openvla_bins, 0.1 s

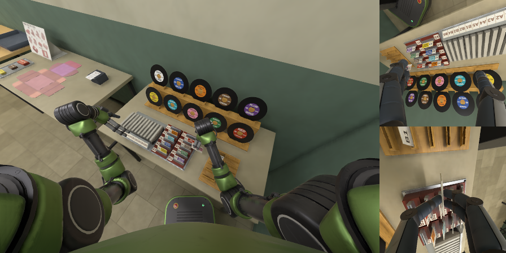R 49 124 805, -22 71 67, -46 53 -71, 0, tips 0 -9 145, 12 8 147, -12 7 147. L -370 -12 685, 42 36 84, -58 -60 55, 126, tips 0 75 145, 12 -74 147, -12 -74 147. Base. Camera 878, 0 -56 -83

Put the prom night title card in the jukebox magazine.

118 114 135 125 127 129 0 128 128 128 128 128 128 128 128 128 128 128 128 128 128 128 255 128 128 128 128 128 128 128 128 128 128 128 128
